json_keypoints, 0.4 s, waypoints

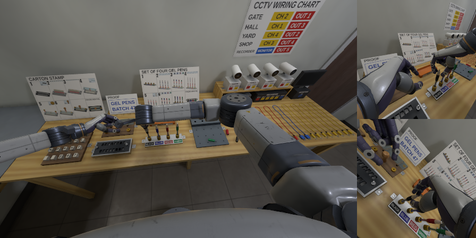R 541 119 137, 0 -1 -100, 96 27 0, 17, tips 15 31 124, 23 63 125, 6 63 125, -10 40 65, -21 40 59. L 533 248 175, 3 -73 -68, -92 24 -30, 10, tips 15 -29 124, 15 -64 125, 7 -44 74, -10 -40 66, -21 -39 60. Base. Head -7 49. Camera 128 -10 657, 66 -8 -75, -12 -99 0
{"right": {"points": [540.6, 120.2, 257.3, 523.0, 114.2, 137.3, 558.8, 124.1, 137.3], "thumb": [15.2, 30.6, 124.2], "index": [23.4, 62.9, 125.3], "middle": [6.0, 62.7, 125.0], "ring": [-9.5, 40.1, 65.4], "little": [-21.4, 39.6, 59.1]}, "left": {"points": [529.8, 336.2, 256.7, 519.5, 252.1, 170.4, 547.1, 244.8, 179.5], "thumb": [15.2, -29.0, 124.0], "index": [15.4, -64.3, 124.9], "middle": [6.5, -43.7, 74.1], "ring": [-9.9, -40.1, 66.0], "little": [-21.0, -39.0, 59.5]}, "base": [0.0, 0.0, 0.000], "head": [-0.120, 0.849]}

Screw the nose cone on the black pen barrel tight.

{"right": {"points": [540.8, 118.7, 256.8, 531.5, 102.8, 136.8, 550.6, 134.6, 136.8], "thumb": [15.4, 30.7, 124.2], "middle": [6.0, 62.5, 124.9], "ring": [-9.5, 40.0, 66.5], "little": [-21.2, 39.5, 58.5]}, "left": {"points": [529.9, 336.8, 256.5, 519.5, 252.6, 170.2, 547.4, 245.2, 179.3], "thumb": [15.2, -28.5, 124.0], "index": [15.3, -64.4, 124.8], "middle": [6.4, -43.6, 73.4], "little": [-20.7, -39.0, 59.6]}, "base": [0.0, -0.1, 0.000]}
